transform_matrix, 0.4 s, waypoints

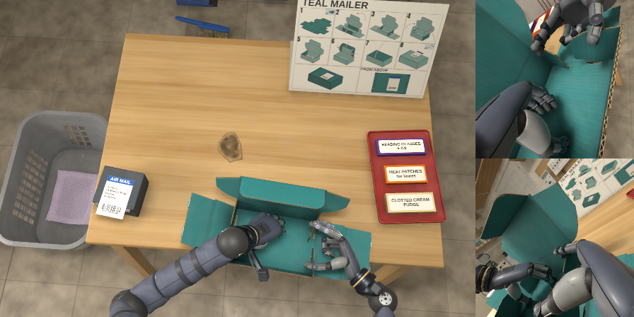R 409 -157 819, 13 99 -10, 99 -12 10, 93, tips 19 -2 123, 24 105 125, 6 108 125, -10 41 66, -22 39 59. L 436 -44 758, 4 1 -100, -61 79 -1, 52, tips 14 -13 124, 21 -78 126, 4 -81 125, -12 -82 121, -28 -84 109. Base. Camera 95 11 2124, 39 3 -92, 5 -100 -1
right matrix: -0.089 0.987 0.133 0.409 0.112 -0.123 0.986 -0.157 0.990 0.103 -0.100 0.819; gripper: 0.093; thumb: 0.019 -0.002 0.123; index: 0.024 0.105 0.125; middle: 0.006 0.108 0.125; ring: -0.010 0.041 0.066; little: -0.022 0.039 0.059
left matrix: -0.788 -0.615 0.036 0.436 -0.615 0.789 0.011 -0.044 -0.035 -0.013 -0.999 0.758; gripper: 0.052; thumb: 0.014 -0.013 0.124; index: 0.021 -0.078 0.126; middle: 0.004 -0.081 0.125; ring: -0.012 -0.082 0.121; little: -0.028 -0.084 0.109
base: 0.000 0.000 0.000

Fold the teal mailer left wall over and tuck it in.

right matrix: -0.086 0.987 0.135 0.409 0.114 -0.125 0.986 -0.157 0.990 0.101 -0.102 0.812; gripper: 0.096; thumb: 0.008 -0.004 0.121; middle: 0.002 0.111 0.125; little: -0.021 0.039 0.059
left matrix: -0.788 -0.615 0.037 0.438 -0.615 0.788 0.006 -0.042 -0.032 -0.018 -0.999 0.746; gripper: 0.053; thumb: 0.015 -0.013 0.124; index: 0.021 -0.081 0.126
